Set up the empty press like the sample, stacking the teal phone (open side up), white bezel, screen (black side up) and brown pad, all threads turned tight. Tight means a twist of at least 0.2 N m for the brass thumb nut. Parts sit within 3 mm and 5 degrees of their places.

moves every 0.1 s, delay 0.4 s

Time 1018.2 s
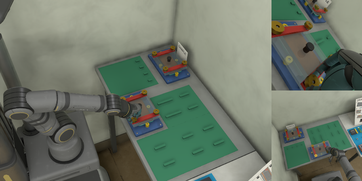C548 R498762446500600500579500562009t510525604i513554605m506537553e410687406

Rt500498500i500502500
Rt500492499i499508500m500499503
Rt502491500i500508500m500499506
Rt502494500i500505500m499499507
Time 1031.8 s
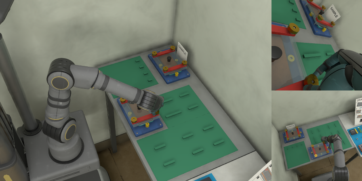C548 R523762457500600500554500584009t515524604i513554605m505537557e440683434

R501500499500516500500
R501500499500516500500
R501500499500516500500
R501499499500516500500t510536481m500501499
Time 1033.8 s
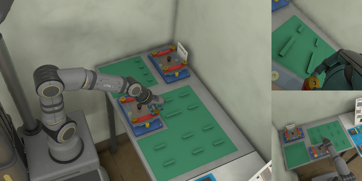C548 R522762458501600501598499518007t504525603i515552605m505538553e431681424

R500499498500506500500
R500500498499506501500
R500500498500506501500
R500500500500499500500
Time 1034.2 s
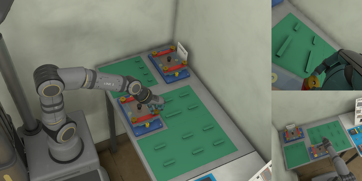C548 R523762457500600500599500511008t506525603i515552605m505538553e431681425

hold
hold
hold
Ri506467481
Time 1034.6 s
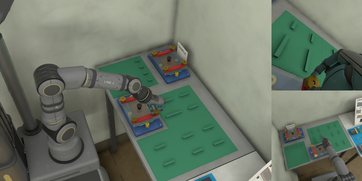C548 R523762457500600500600500505008t507524603i515552605m505538553e431681425

R500499499t514525491i502477490
Rt503504499i500496499
Rt500499500i501500500
Rt500499500i500501500
Rt501498500i500501500
Rt501498500i500502500
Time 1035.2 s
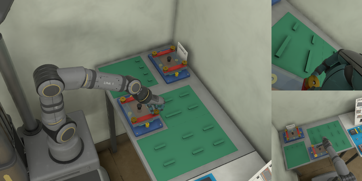C548 R522762458501600501600499509009t507524604i515553605m505538553e431681425

Rt503491500i499507500m500499503
Rt504492500i498511499m500500505
R501500500t504494501i497508500m500500505
Rt503498501i498503500m500500505
R501497500t502500500i499499500m500500505
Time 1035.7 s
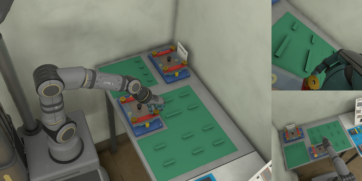C548 R522762457501600500600499508013t507521604i516556606m505538553e431681425

R500488500t502501500m500499504
R498480505500496500500
R493474515500488500500
R488476527500478500500
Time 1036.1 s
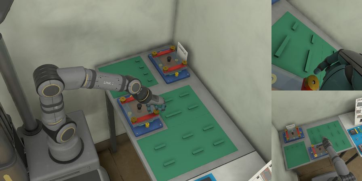C548 R523762457501600500600499508025t511514604i513565605m505537558e431681425

R483484538500470500500
R480493545500464501500
R479500548500460501500
R480508544500458501500
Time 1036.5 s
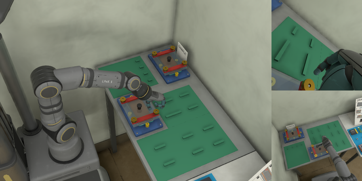C548 R522756459501600500599499513023t513515604i513564605m505536562e429681423

R485519534500458500500
R490525523500461500500
R496524511500465500500
R499516504500472500500
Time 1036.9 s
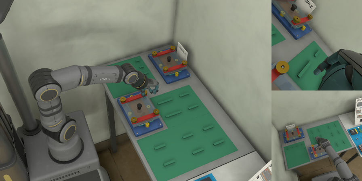C548 R515752474500600500586500552023t513515604i513564605m505536562e429681421

R501508501501483499500
hold
hold
hold
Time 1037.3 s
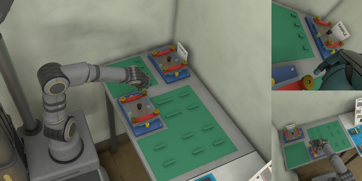C548 R510760484499600499551501586023t513515604i513564605m505536562e435682429

Rt500501500i500499500
Rt500505500i500496500
hold
Ri500496500
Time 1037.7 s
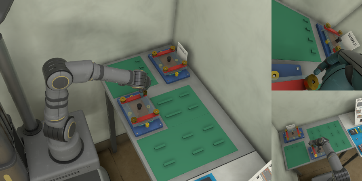C548 R510762484500600500538500592022t513515604i513564605m505536562e436682433

Rt500504500i500496500
Rt500504500i500496500
Rt500504500i500496500
Rt500504500i500496500
Rt500502500i500498500
Rt501511497i502489497
Rt502526490i504475490m500500498
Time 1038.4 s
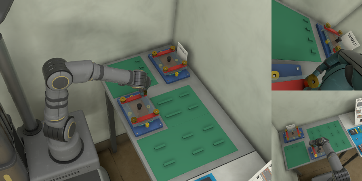C548 R510762484500600500538500592013t513521604i513558605m505536562e436682433

Rt505537480i507464479m500500497
hold
Rt505537480i507464479m500500497
Rm500500497
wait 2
R501500500500506500500m500500497
R501500500500514500500
R500500499500519500500
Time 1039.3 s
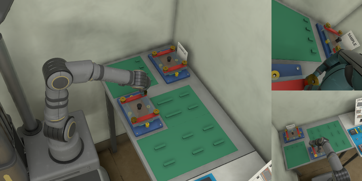C548 R510762484500600500538500592008t513525604i513555605m505536558e436682433

R501500499500519500500
R501500499500517500500m500501499
R502500499500516500500
R502500499500516500500
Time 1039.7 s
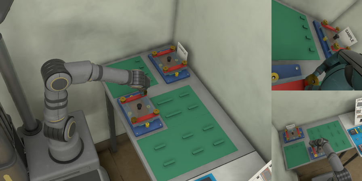C548 R510762484500600500547500588008t512525604i513554605m506536554e436682432

R502500499500517500500
R502500498500517500500t513536480m500501499
R502500498500517500500
R502499498500516500500
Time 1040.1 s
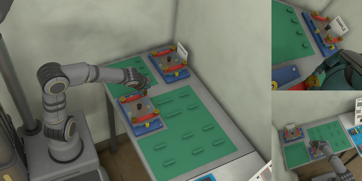C548 R510762484500600500565500576007t508526604i514554605m505537553e434682427

R502499498500516500500t516536480
R502500497500514500500
R502500497499511500500t519537479i505466480
R502499497499508500500
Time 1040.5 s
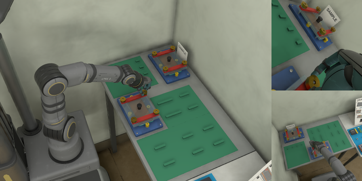C548 R510762485500600500579500562007t505526603i515553605m505538553e433681426

R502499496499506501500t521537479i505467480
R502499496500506501500
R502500496500507501500t523537478
R500500499500499500500
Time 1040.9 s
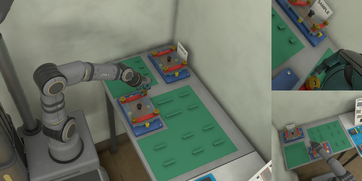C548 R510762485501600500587499550006t502526603i516552605m505538552e432681426

Rt524538477
hold
hold
hold
